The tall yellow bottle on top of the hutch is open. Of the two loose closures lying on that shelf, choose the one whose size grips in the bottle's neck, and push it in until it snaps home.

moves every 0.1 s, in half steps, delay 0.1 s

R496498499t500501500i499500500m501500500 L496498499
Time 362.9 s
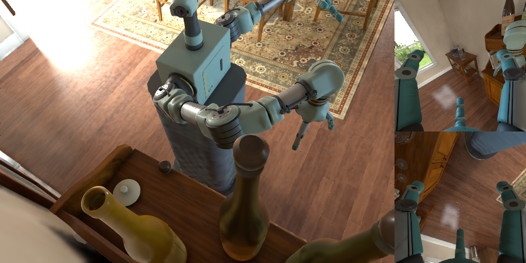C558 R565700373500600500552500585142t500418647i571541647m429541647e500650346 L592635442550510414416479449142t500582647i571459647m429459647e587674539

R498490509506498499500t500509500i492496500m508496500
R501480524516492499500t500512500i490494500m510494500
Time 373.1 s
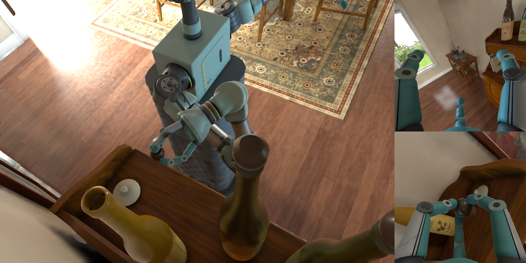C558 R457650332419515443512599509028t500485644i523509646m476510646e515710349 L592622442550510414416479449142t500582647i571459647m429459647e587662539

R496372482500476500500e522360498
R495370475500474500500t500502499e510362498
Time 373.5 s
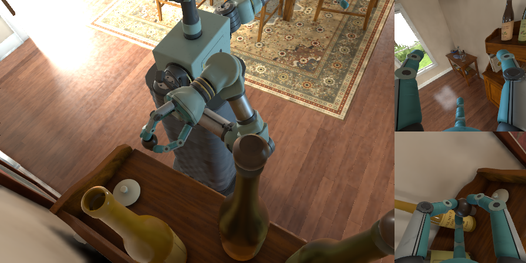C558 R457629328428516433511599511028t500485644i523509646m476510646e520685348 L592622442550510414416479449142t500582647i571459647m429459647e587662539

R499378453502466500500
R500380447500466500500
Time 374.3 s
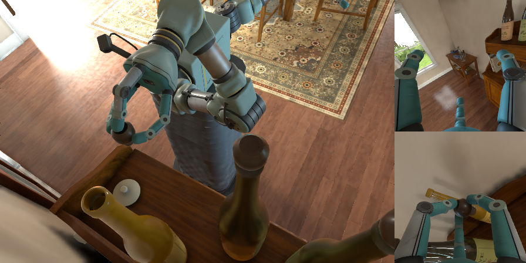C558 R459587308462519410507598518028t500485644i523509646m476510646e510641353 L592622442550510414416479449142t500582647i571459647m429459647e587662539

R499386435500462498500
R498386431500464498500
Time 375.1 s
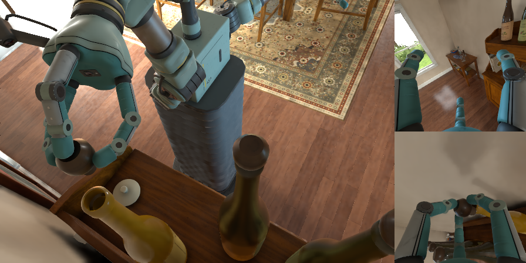C558 R461559279494522403502598522028t500485644i523509646m476510646e474612357 L592622442550510414416479449142t500582647i571459647m429459647e587662539

R503514463
R499512484m516497495
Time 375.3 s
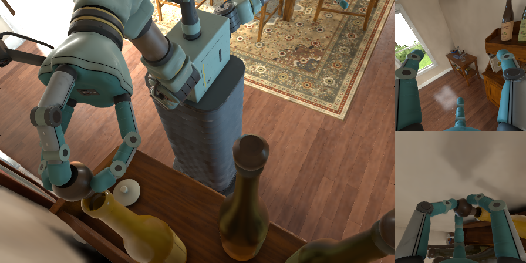C558 R462560275494522403502598522028t500485644i523509646m476510646e473612356 L592622441550510414416479449142t500582647i571459647m429459647e587662539

R497506496498500500500
hold
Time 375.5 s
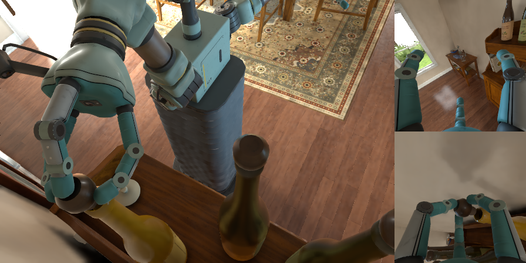C558 R462561274494521402502598521028t500485644i523509646m476510646e474614354 L592622441550510414416479449142t500582647i571459647m429459647e587662539

R495498505m516497494
hold
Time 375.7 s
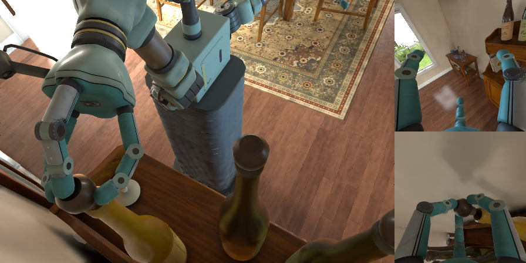C558 R462561274494521402502598521028t500485644i523509646m476511647e474614354 L592622441550510414416479449142t500582647i571459647m429459647e587662539

hold
hold
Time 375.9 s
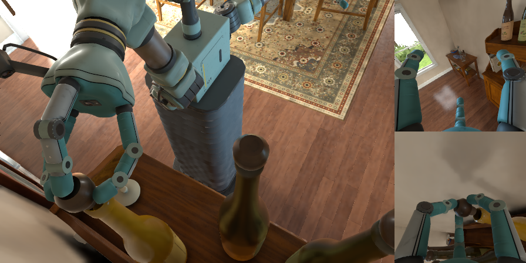C558 R462561274494521402502598521028t500485644i523509646m476510646e474614354 L592622442550510414416479449142t500582647i571459647m429459647e587662539

R500498502
L498498500
hold
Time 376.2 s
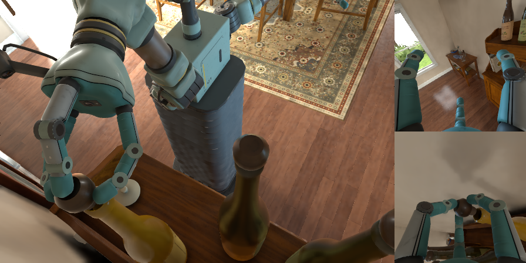C558 R462561274494521402502598521028t500485644i523509646m476510646e474614354 L592622441550510414416479449142t500582647i571459647m429459647e587662539

hold
R496500509
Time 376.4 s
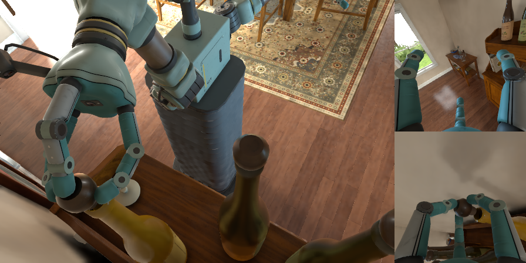C558 R462561274494521402501598521028t500485644i523509646m476510646e474614354 L592622441550510414416479449142t500582647i571459647m429459647e587662539

R496502511
R498504511
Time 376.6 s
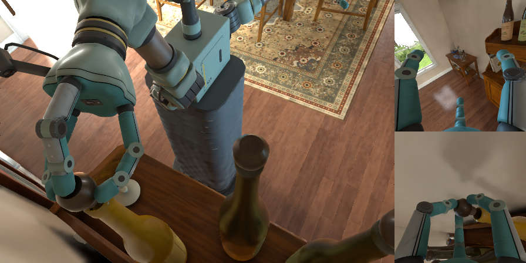C558 R462561275494521402502598521028t500485644i523509646m476510646e475615354 L592622441550510414416479449142t500582647i571459647m429459647e587662539

R497504507
hold
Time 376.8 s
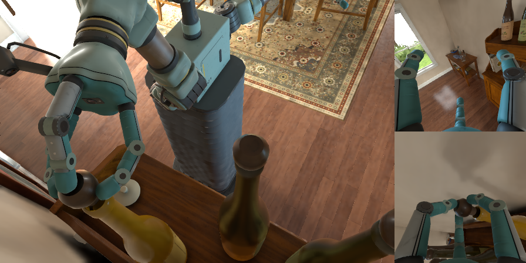C558 R462562275494521402501598521028t500485644i523509646m476510646e476615353 L592622441550510414416479449142t500582647i571459647m429459647e587662539

hold
hold
